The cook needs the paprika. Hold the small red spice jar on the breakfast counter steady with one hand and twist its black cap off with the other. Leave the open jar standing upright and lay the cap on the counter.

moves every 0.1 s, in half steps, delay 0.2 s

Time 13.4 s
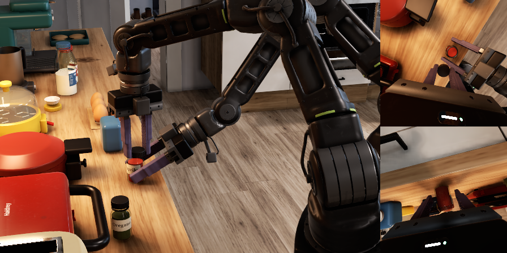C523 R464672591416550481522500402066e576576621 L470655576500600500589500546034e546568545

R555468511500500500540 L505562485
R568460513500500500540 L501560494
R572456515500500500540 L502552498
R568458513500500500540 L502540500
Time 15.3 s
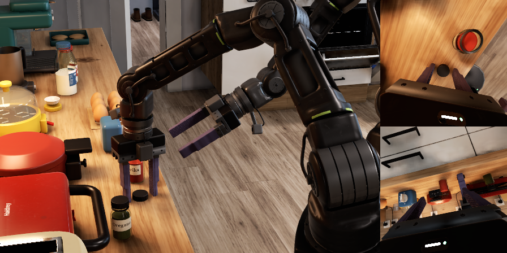C523 R491656597415550481521500402110e605560621 L471678570500600500589500546054e543571547

L505430493
L513418489
L518416484500500500540e534470475
L526424479500500500540
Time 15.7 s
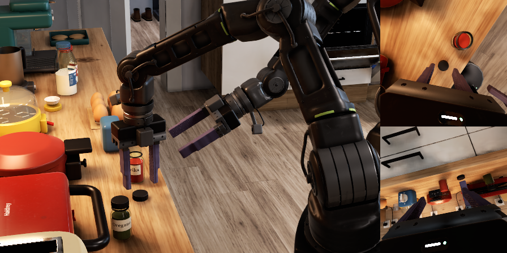C523 R491656597415550481521500402110e605560621 L472667569500600500589500546054e546567543

L532436477500500500540
L530454477500500500540
L522472482498500498540
L511488491498500498533
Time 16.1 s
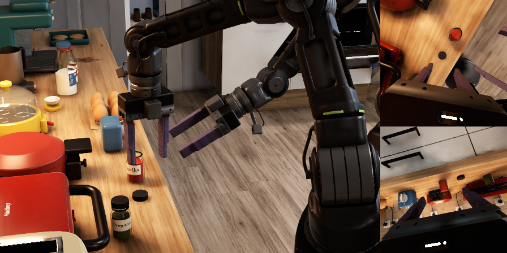C523 R491656597415550481522500402110e605560621 L477650566499600501589500546068e554559536

hold
hold
hold
L504498498
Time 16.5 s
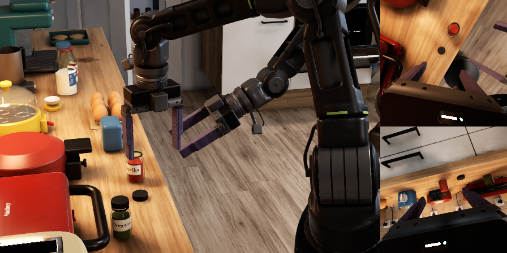C523 R491656597415550481521500402110e605560621 L480647563500600500589500546104e557558534

hold
hold
L500500498
hold
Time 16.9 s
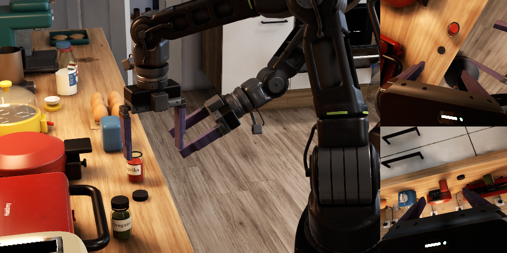C523 R491656597415550481521500402110e605560621 L480647563500600500589500546110e557558534

hold
hold
hold
hold
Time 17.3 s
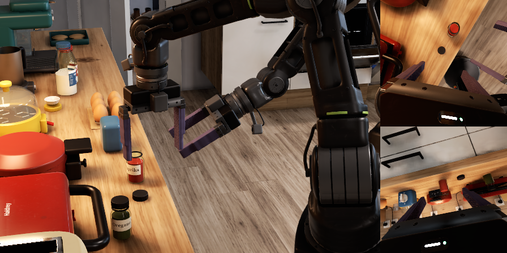C523 R491656597415550481521500402110e605560621 L480647563500600500589500546110e556558534

hold
hold
hold
hold
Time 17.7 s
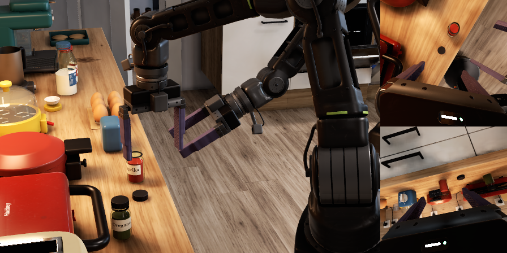C523 R491656597415550481521500402110e605560621 L480647563500600500589500546110e556558534

hold
hold
hold
hold
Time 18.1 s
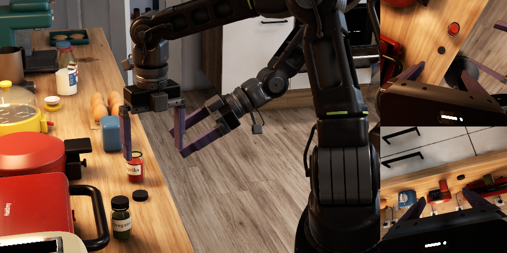C523 R491656597415550481521500402110e605560621 L480647563500600500589500546110e556558534

done
